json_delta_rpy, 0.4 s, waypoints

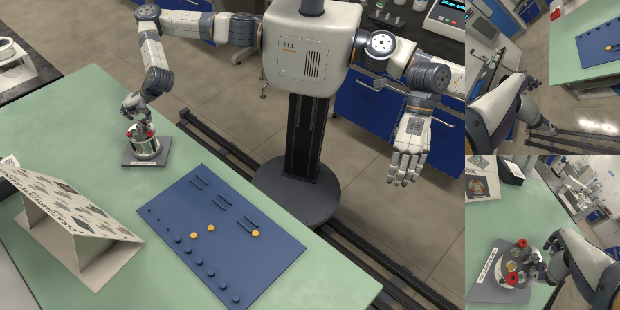R 409 -497 127, 1 -7 -100, 9 -99 7, 18, tips 17 23 106, 17 69 108, 7 45 69, -10 41 60, -22 40 55. L 448 330 258, 0 0 -100, -100 0 0, 96, tips 15 12 123, 21 -105 124, 4 -107 125, -13 -106 122, -28 -105 102. Base. Camera 1176 218 1008, -61 -29 -74, -37 93 -6

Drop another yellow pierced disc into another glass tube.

{"right": {"position": {"x": 28.4, "y": 33.1, "z": 35.8}, "rotation": {"roll": 0.0, "pitch": 1.0, "yaw": 6.2}, "grip": 0.17, "thumb": {"thumb_x": 0.2, "thumb_y": 1.8, "thumb_z": 1.0}, "index": {"index_x": 0.0, "index_y": 0.1, "index_z": 0.0}, "middle": {"middle_x": 0.0, "middle_y": -1.1, "middle_z": 4.5}, "ring": {"ring_x": 0.0, "ring_y": -2.0, "ring_z": 3.9}, "little": {"little_x": 0.9, "little_y": -1.0, "little_z": 4.6}}, "left": {"position": {"x": -0.2, "y": 0.2, "z": 0.0}, "thumb": {"thumb_x": 0.0, "thumb_y": 0.1, "thumb_z": 0.3}, "middle": {"middle_x": 0.1, "middle_y": -0.6, "middle_z": 0.0}, "ring": {"ring_x": 0.0, "ring_y": 0.5, "ring_z": -0.1}, "little": {"little_x": 0.0, "little_y": -0.1, "little_z": 0.1}}}
